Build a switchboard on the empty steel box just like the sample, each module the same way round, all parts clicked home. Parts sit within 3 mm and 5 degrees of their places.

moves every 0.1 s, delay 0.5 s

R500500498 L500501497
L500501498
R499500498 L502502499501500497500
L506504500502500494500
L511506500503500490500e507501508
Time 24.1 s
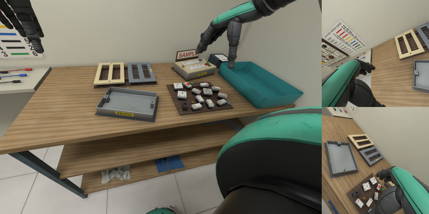C544 R540533341500600500443500582096t515488623i521606624m504606625r487607622l472604602e606541288 L424528330500600500558500419096t515512623i521394624m504394625r487393622l472396602e401510235 E465537

L517506501503499485500e507501508
L522506502504499480500e505503508
L527506503504498475500e504506507
L531504502504497471500e503508507
L534499501504495466500e502509507
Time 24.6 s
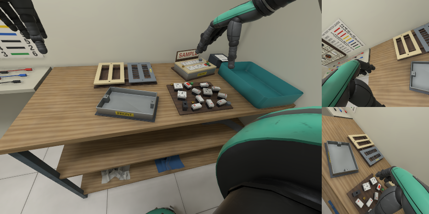C544 R540533341500600500443500582096t515488623i521606624m504606625r487607622l472604602e606541288 L427529331507600502558497419096t515512623i521394624m504394625r487393622l472396602e400512235 E465537

L537494500502493461500e501509505
L537488499500491456500e500510504
L536480497497490451500e499512503
L531472497494488447500e498512501
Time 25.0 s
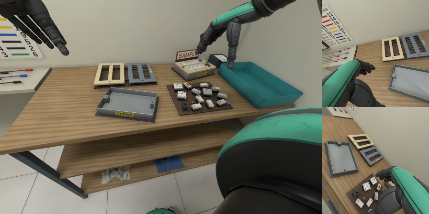C544 R540533341500600500443500582096t515488623i521606624m504606625r487607622l472604602e606542288 L439531333539592508557482420096t515512623i521394624m504394625r487393622l472396602e398514234 E465537

L524464497490487443500e498513501
L514458497486486440500e497516500
L501454499482486436500e497517500
L487453501477486433500e497517499
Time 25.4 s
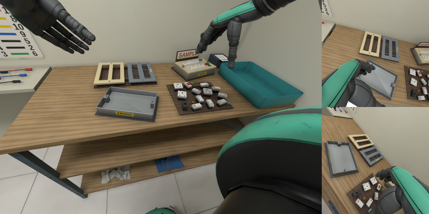C544 R540533341500600500443500582096t515488623i521606624m504606625r487607622l472604602e606541288 L454526334578561515549456425096t515512623i521394624m504394625r487393622l472396602e396517232 E465537

L473455504473487431500e497517498
L459460506471489429500e497516497
L448466508470491427500e498515498
L439473508469493426500
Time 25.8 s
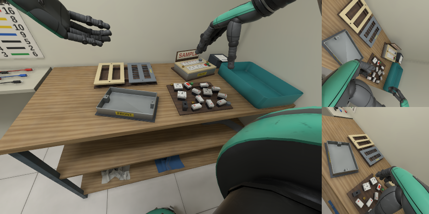C544 R540533341500600500443500582096t515488623i521606624m504606625r487607622l472604602e606541288 L464508334595491529510420441096t515512623i521394624m504394625r487393622l472396602e392523228 E465537

L435482507469495426500
L433493506470496425500
L437506504471497425500
L442520501471498426500
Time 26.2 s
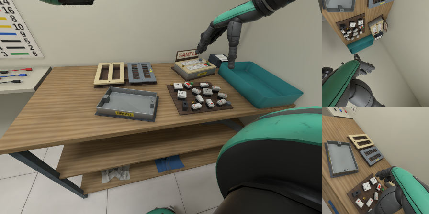C544 R540533341500600500443500582096t515488623i521606624m504606625r487607622l472604602e606542288 L450488338545434560437429468096t515512623i521394624m504394625r487393622l472396602e388530223 E465537

L451531497471499428500
L460540493471498430500e500507500
L468547489471496434500e501507502
L473550485471491442500e501503502
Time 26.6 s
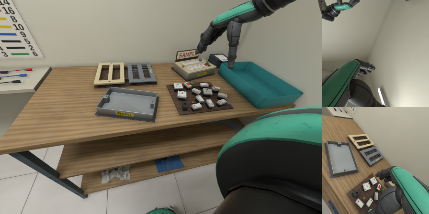C544 R540533341500600500443500582096t515488623i521606624m504606625r487607622l472604602e606541288 L418484344470466589405521476096t515512623i521394624m504394625r487393622l472396602e385536217 E465537

L474546480472487455500e501496503
L475541476473485468500e501493504
L474535473474484478500e501490505
L475531470476483484500e502488508
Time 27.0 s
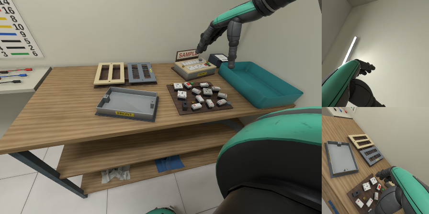C544 R540533341500600500443500582096t515488623i521606624m504606625r487607622l472604602e606541288 L401501342469539587461578451096t515512623i521394624m504394625r487393622l472396602e383539212 E465537

L478528468477484488500e502488508
L481523467479485490500
L484520467480487491500
L487516467482488492500
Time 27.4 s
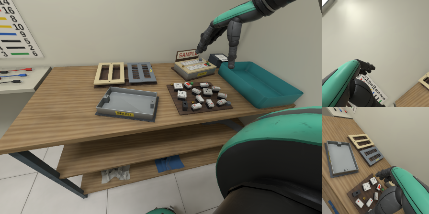C544 R540533341500600500443500582096t515488623i521606624m504606625r487607622l472604602e606541288 L393519334484576563509565424096t515512623i521394624m504394625r487393622l472396602e382538209 E465537

L490513469484489493500
L492511472486490494500
L494508475488492495500
L496507478490494496500
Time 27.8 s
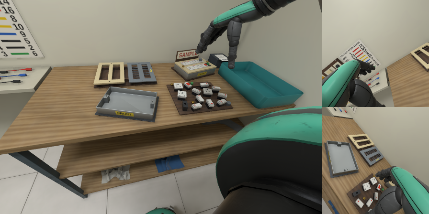C544 R540533341500600500443500582096t515488623i521606624m504606625r487607622l472604602e606541288 L385530320489594533536535414096t515512623i521394624m504394625r487393622l472396602e381535206 E465537

L497505482492495496500
L498503487494497497500
L498502492496498499500
hold
